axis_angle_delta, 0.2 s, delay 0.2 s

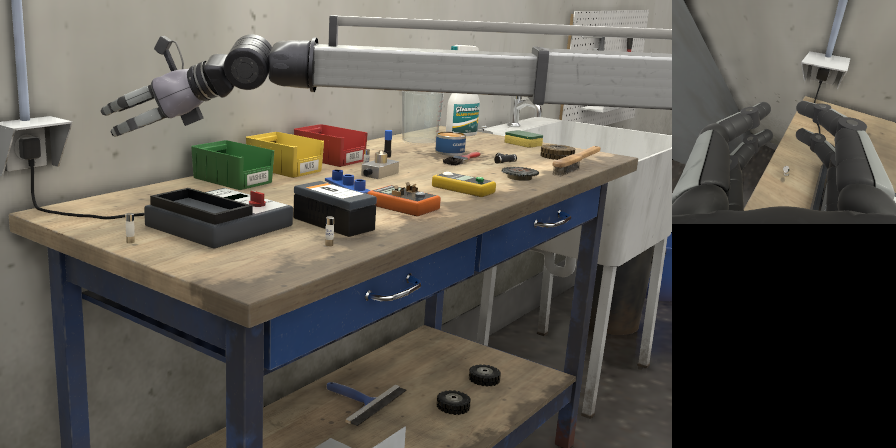R 749 -1092 215, 41 -81 -42, -89 -45 0, 28, tips 18 -22 146, 18 22 147, -18 22 147, -18 -22 147. Camera 1576 50 453, -74 -61 -29, -64 77 3

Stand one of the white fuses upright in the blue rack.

position: 0.0 0.0 -1.0; gripper: 2.9; thumb: 0.0 0.0 0.1; index: 0.0 0.0 0.0; middle: 0.0 0.0 0.0; ring: 0.0 0.0 0.0
